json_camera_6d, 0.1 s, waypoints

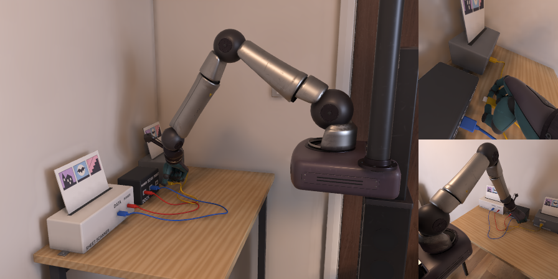R -155 170 1490, -30 92 23, 35 -12 93, 4, tips 16 34 106, 19 60 108, 6 46 61, -10 44 55, -22 42 50. Base. Camera 551, -1 -97 -24
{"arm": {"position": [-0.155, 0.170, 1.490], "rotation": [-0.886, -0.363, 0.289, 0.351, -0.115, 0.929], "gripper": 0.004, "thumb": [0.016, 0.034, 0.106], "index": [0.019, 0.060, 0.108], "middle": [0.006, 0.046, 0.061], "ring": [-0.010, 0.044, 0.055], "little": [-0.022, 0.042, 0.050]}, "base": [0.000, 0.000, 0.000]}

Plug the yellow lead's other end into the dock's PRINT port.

{"arm": {"position": [-0.118, 0.166, 1.478], "rotation": [-0.920, -0.305, 0.245, 0.314, -0.206, 0.927], "gripper": 0.000, "thumb": [0.019, 0.045, 0.101], "index": [0.020, 0.049, 0.102], "middle": [0.006, 0.046, 0.062], "ring": [-0.010, 0.044, 0.055], "little": [-0.022, 0.042, 0.050]}, "base": [0.000, 0.000, 0.000]}
